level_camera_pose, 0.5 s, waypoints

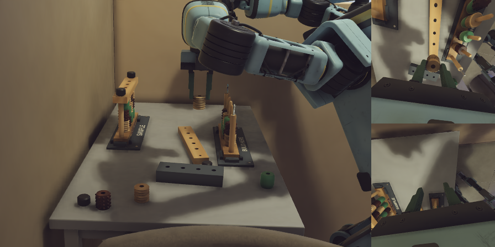R 153 282 1638, -1 100 0, 99 1 14, 50. L 48 313 1217, -1 100 -1, 100 1 -1, 35. Base. Camera 504, 1 31 95, 100 -3 0
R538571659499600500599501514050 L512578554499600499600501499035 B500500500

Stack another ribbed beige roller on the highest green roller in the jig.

L536575574500600500600500499022
